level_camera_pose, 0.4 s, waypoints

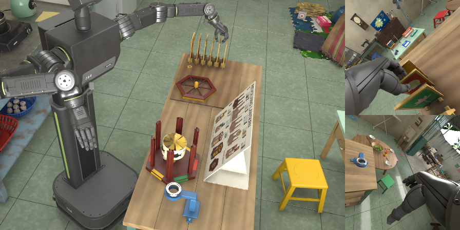R -237 902 872, 0 100 0, 53 0 -85, 81, tips 13 -10 103, 18 89 104, 3 90 105, -11 90 102, -24 88 86. L 338 1092 1864, 0 100 0, -98 0 21, 18, tips 13 -24 105, 20 -55 105, 5 -54 105, -9 -34 56, -18 -33 50. Base. Camera 2102, 4 67 74, 100 -6 0
R441725468500600500553500415081t500500500i500500500m500500500r500500500l500500500 L584773716500600500402500521018t500500500i500500500m500500500r500500500l500500500 B500500500

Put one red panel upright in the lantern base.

R441726468 L584774716500600500402500521012t500495500i500503500m500503500r500499499
